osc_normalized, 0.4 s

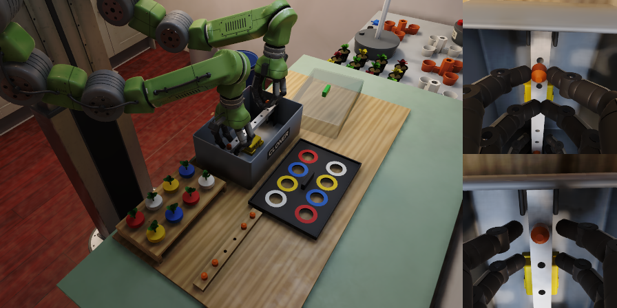R 427 114 90, 0 0 -100, -100 0 0, 30, tips 18 -23 147, 18 23 147, -18 23 147, -18 -23 147. L 427 290 129, 0 -21 -98, 100 0 0, 12, tips 18 13 146, 18 -15 146, -18 -5 146, -18 7 146. Base. Camera 857 -464 774, -43 56 -71, 82 58 -3

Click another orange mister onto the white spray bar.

[-0.002, -0.004, -0.007, 0.000, 0.000, 0.000, 0.64, 0.000, 0.030, 0.000, 0.000, -0.028, 0.000, 0.000, -0.026, -0.001, 0.000, 0.023, 0.000, 0.005, -0.001, -0.018, 0.000, 0.000, 0.000, 1.00, 0.000, -0.022, -0.007, 0.000, 0.040, -0.017, 0.000, 0.032, -0.014, 0.000, -0.037, -0.018, 0.000, 0.000, 0.000]
